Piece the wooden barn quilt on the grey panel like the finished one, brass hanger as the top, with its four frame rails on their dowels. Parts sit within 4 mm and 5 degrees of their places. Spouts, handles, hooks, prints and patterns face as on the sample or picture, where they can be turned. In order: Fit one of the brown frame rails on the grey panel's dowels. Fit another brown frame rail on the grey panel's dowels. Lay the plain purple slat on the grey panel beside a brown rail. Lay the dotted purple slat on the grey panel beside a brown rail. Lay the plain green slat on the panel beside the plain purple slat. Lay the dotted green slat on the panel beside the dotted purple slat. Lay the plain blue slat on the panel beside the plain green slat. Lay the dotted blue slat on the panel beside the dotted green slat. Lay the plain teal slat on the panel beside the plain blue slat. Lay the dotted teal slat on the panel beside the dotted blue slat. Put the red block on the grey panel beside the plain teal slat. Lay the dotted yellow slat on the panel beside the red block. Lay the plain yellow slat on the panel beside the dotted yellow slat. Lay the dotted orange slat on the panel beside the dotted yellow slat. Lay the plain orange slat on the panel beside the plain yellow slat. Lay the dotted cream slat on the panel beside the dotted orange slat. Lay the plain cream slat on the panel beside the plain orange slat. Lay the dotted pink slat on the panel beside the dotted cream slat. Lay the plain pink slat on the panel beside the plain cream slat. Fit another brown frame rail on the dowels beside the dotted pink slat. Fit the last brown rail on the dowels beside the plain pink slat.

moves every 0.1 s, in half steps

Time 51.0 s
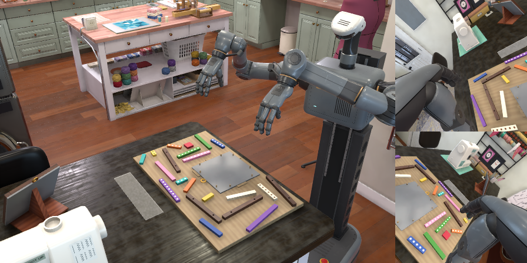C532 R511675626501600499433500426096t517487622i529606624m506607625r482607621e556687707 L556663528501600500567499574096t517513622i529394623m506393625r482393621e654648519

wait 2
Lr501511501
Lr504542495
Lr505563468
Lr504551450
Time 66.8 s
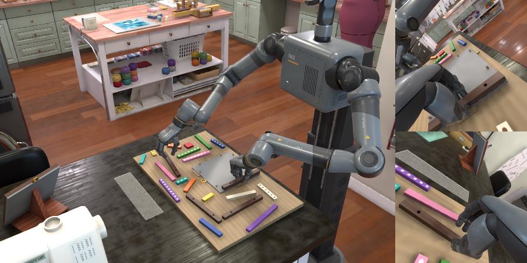C532 R460732585497600497408496460023t517527623i525567624m506567624r487540566e534681672 L537738548497600506554507416013t517469623i525439625m506439624r487458557e632681493

R515496463 Lt500501500i500499500m500499500r500501500
R514510464503500499500e493506474 Li500498500m500498500r500501500
R509510478 Lt500502500i500498500m500498500
R504502493500500500500 L500496500t500502500i500498500m500497500
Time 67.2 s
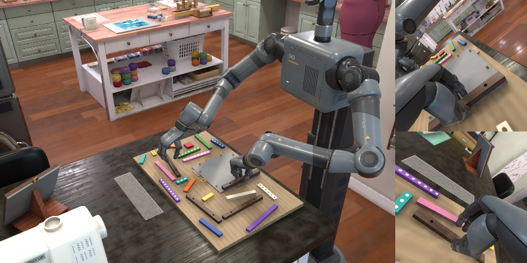C532 R463733578497600499409497460023t517527623i525567624m506567624r487540566e533682668 L538738548497600506554507416016t517470623i525437625m506438625r487458557e632681493

R501502503 L501486503t500502500i500498500
L501474503i500496500m500496500r500501504
L500472500t500501500r500501505
L504478500r500500506
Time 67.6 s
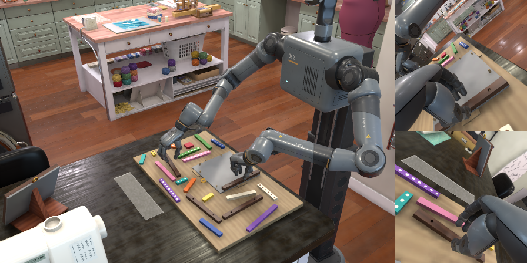C532 R463733578497600498408496460023t517527623i525567624m506567624r487540566e533682668 L537734548497600506554507416022t517472623i525434625m506434625r487459559e632680492

L526488507496498495500r500501506
L552500513490496493500
L564504520486496493500t500501501
L561504521488496494500r500500501
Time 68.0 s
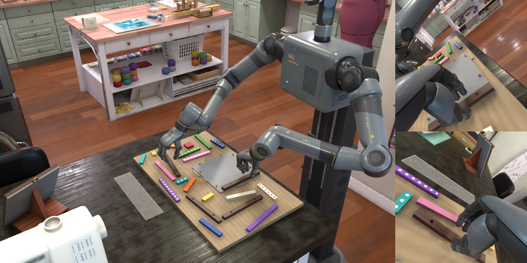C532 R463733578497600498408497460023t517527623i525567624m506567624r487540566e533682668 L545733550500600501555501417023t517473623i525433625m506433625r487460566e638679491

L537512512493498496500t500501500
L512524502497500496500
L500528500
L498528499
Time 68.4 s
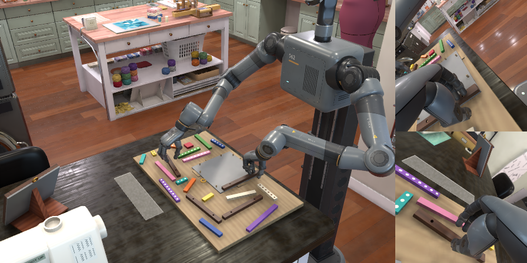C532 R463733578497600498408496460023t517527623i525567624m506567624r487540566e533682668 L551736552503600497556496417023t517474623i525434624m506434624r487460566e640680492

L501524498
L503522495
Li500495502m500497501
L502518492
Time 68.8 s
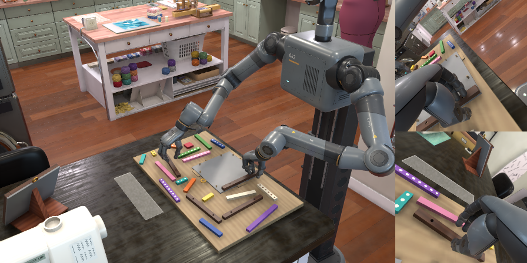C532 R463733578497600498408496460023t517527623i525567624m506567624r487540566e533682668 L551736553502600498556497417021t517474623i525437623m506435624r487460566e640680492

L500502491i501493502m500496502
L493486487m500496502
L461480471i500494501
L432484453i500501500m500501500
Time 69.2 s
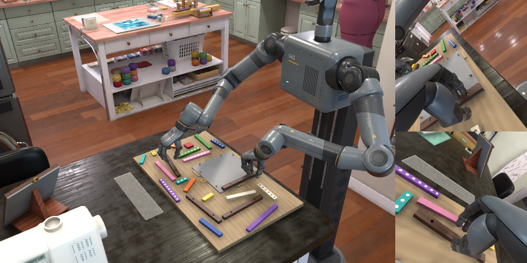C532 R463733578497600498408496460023t517527623i525567624m506567624r487540566e533683668 L548734549503600497556495418027t517474623i526430625m506431625r487460566e637679491

L418492444
L420498445i500503499m500502499
L437504456m500501499
L460512473
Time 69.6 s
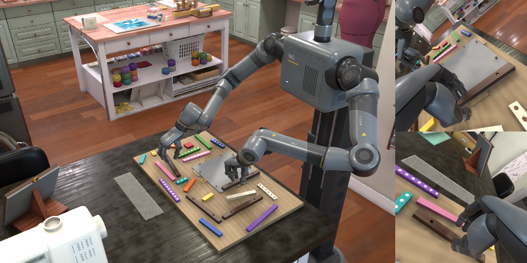C532 R463733578497600498408496460023t517527623i525567624m506567624r487540566e533682668 L532734538504600497556495417024t517474623i525433624m506433625r487460566e625677490

L481524488
L496532495
L502524501
L504518497m500498501
